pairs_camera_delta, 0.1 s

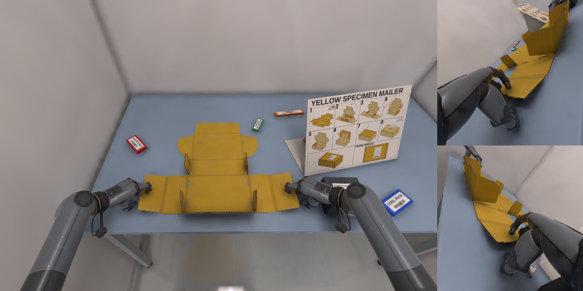R 278 186 759, -25 44 86, -71 -69 15, 25, tips 18 18 108, 27 75 109, 6 44 75, -13 41 67. L -280 189 755, 22 41 89, -61 76 -20, 25, tips 17 -18 108, 27 -75 109, 6 -44 75, -13 -40 67. Base. Head 0 50. Camera 1493, 0 -64 -77

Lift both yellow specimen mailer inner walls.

R: position x=-15 y=+0 z=+0 rotation rx=+0.5 ry=-0.3 rz=-0.4 grip=+1 thumb thumb_x=+0 thumb_y=+0 thumb_z=+0 index index_x=+0 index_y=+0 index_z=+0 middle middle_x=+0 middle_y=+0 middle_z=+0 ring ring_x=+0 ring_y=+0 ring_z=+0 | L: position x=+16 y=-1 z=+1 grip=+1 thumb thumb_x=+0 thumb_y=+0 thumb_z=+0 index index_x=+0 index_y=-1 index_z=+1 middle middle_x=+0 middle_y=+0 middle_z=+0 ring ring_x=+0 ring_y=+0 ring_z=-1 | base forward=+0 left=+0 turn_left=+0.0
